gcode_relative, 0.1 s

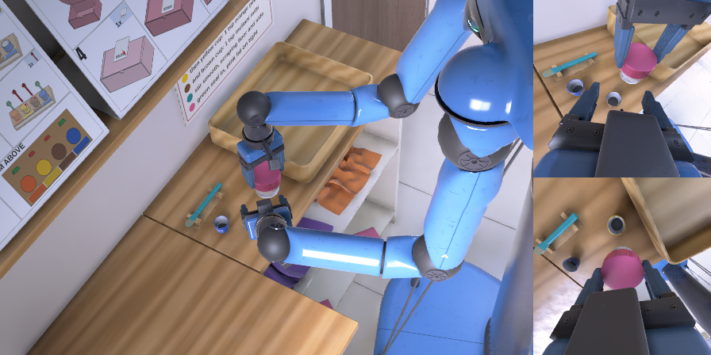R 518 -25 106, 0 0 -100, -69 -72 0, 70. L 504 59 91, 34 -75 -57, -90 -43 3, 78. Base. Camera 139 1037 1554, 20 -57 -79, -97 -21 -10

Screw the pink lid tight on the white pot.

T1 G91 G1 X0.0 Y0.0 Z0.0 A0.0 B0.0 C0.0 S60.6
T2 G91 G1 X2.4 Y-12.1 Z-9.9 A-0.4 B-0.8 C-3.5 S77.8
